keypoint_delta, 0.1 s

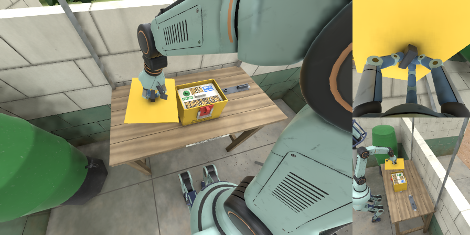R -116 387 369, -26 95 16, -97 -25 -5, 9, tips 0 -26 145, 6 4 143, -3 4 144. Base. Camera 602, 0 84 54, 100 0 0

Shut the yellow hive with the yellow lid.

R531469505545507503487492532t500537477i464479460m536476453 B500500500
